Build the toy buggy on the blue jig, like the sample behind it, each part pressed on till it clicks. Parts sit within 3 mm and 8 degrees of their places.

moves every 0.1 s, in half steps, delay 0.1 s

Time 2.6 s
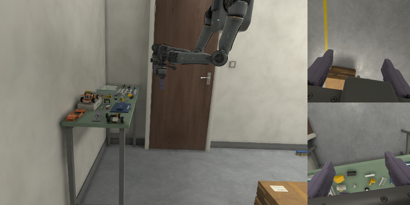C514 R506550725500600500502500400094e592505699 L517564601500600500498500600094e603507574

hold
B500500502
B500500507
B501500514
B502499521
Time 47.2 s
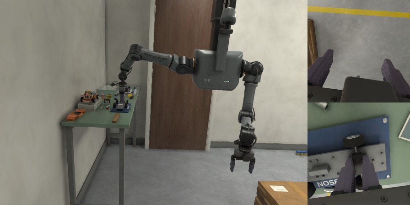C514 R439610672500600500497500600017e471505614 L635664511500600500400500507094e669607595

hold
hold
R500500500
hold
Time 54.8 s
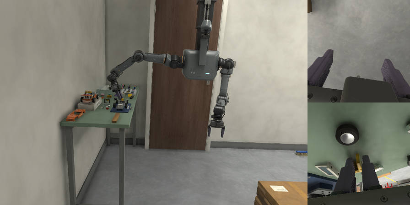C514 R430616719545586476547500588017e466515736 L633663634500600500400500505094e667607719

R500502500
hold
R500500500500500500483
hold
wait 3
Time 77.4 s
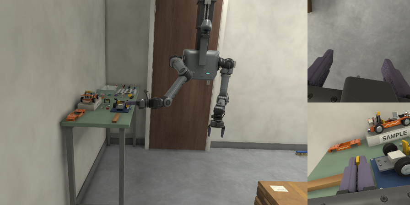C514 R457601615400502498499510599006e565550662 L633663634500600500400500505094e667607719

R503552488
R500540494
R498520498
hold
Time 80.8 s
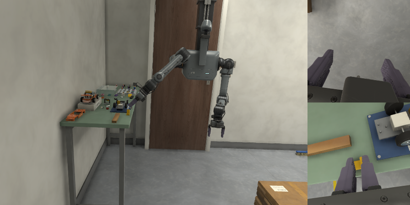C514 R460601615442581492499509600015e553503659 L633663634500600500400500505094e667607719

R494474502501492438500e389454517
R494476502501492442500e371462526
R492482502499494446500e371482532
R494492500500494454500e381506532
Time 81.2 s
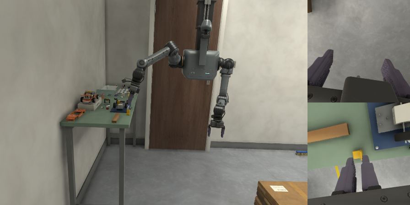C514 R459596615483598489498511599015e528495665 L633663634500600500400500505094e667607719

R496508502500496466500e409524524
R496524500499498480500e444538511
R498526498e474536499
R500516500500500498500e492516498
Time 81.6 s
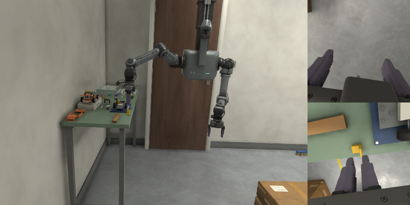C514 R459599615500599489498511599015e515502668 L633664634500600500400500505094e667607719

hold
hold
R500500500
R500508500
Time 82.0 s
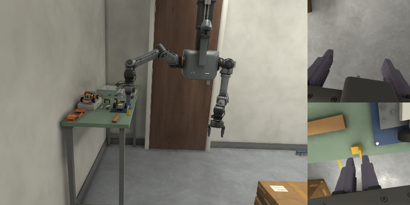C514 R459599615500599489498511599015e515502668 L633663634500600500400500505094e667607719

R500524498500498500500
R500536498e496536492
R500540500500498500500e498538492
R502538500e496534494
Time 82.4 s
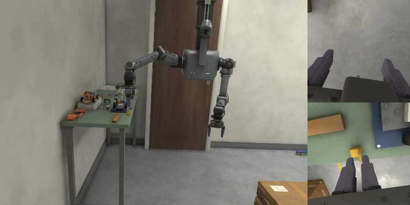C514 R459606615500599489497511599015e514508666 L633663634500600500400500505094e667607719

R500532498
R500526498
R500520496500500500500e496526498
R500512498
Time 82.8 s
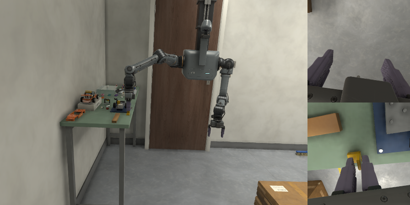C514 R459612615500599489496511599015e513514666 L633663634500600500400500505094e667607719

R500506500
hold
hold
R500498500500500500485
hold
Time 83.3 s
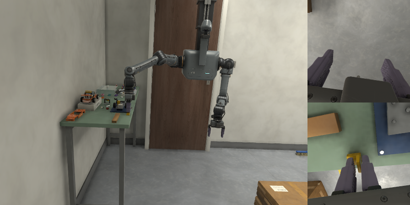C514 R459613615500599489496511599015e513515666 L633663634500600500400500505094e667607719

R500500500
hold
hold
hold
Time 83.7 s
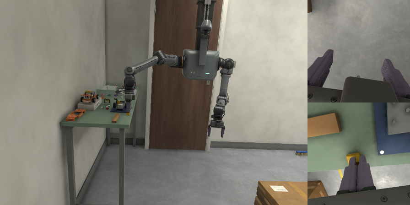C514 R459613614500599489496511599005e513515666 L633663634500600500400500505094e667607719

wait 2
R500480500
R500458502500498500500
R496442506502482502500
R493440512504464504500
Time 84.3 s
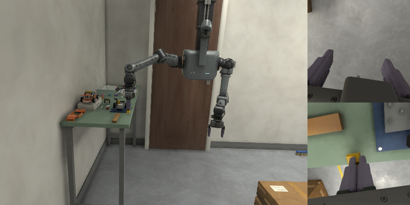C514 R458605615500599489491511599005e515510666 L633663634500600500400500505094e667607719

R491456518504448504500
R489472525504438506500
R489484527504434506500
R491490524504434504500
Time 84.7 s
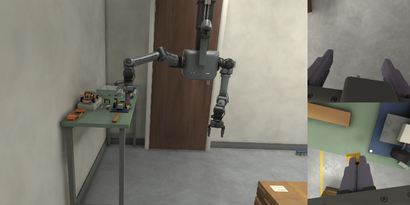C514 R456598620500600493448506585005e516508666 L633663634500600500400500505094e667607719

R489492525504434504500
R487492525504432504500e496498502
R489496525506432504500e494490504
R489496525506434502500e494488506
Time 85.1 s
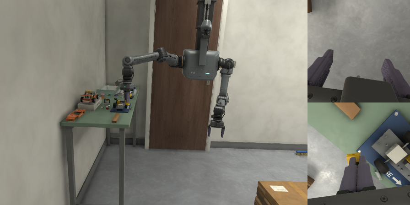C514 R454596626500600496412502548005e515508666 L633663634500600500400500505094e667607719

R489494525504434502500e494490504
R487494527504432502500e496488504
R489496525504432500500e494488506
R489496525506434500500e494494504
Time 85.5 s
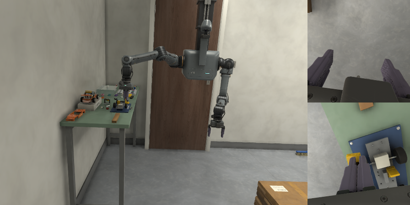C514 R451595631500600500400500498005e514506667 L633663634500600500400500505094e667607719

R489494525506434500500e496492504
R489494525504432498500e498500502
R489494525504432498500e496498502
R487496525506432498500e496494504
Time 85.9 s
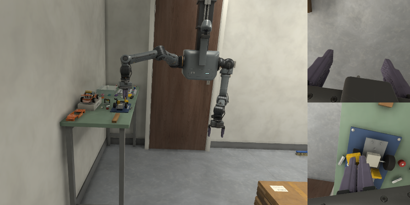C514 R449594637500600504414502449005e513505668 L633663634500600500400500505094e667607719

R489496525506434496500e494492506
R489496525504434496500e496494504
R487498525504432496500e496500502
R489500525506434496500e494500502
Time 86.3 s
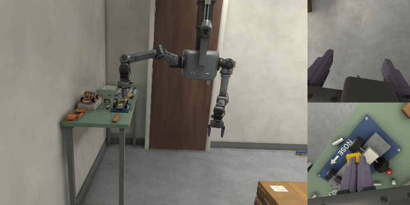C514 R446593642500600507451506413005e512504669 L633663634500600500400500505094e667607719

R489504525506438496500e494502502
R489510523504440494500e494504502
R493520518504450494500e494514500
R495530512502462496500e496524496
